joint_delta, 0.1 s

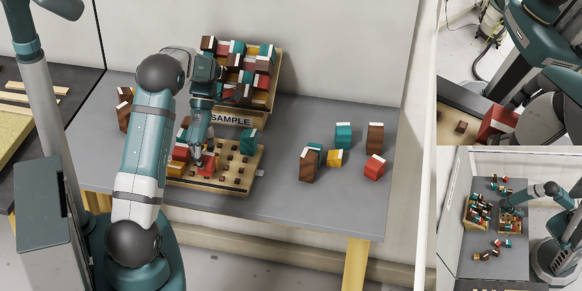R joints -60 38 90 91 -165, 289 350 85, 11 -12 -99, -67 -75 2, 22, tips 15 21 124, 15 71 125, 6 45 63. Torso joints 590. Base. Camera 52 -913 1270, 16 73 -66, 97 -25 -4

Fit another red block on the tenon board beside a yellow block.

R500510503486500485t501516496i502483496m500500500
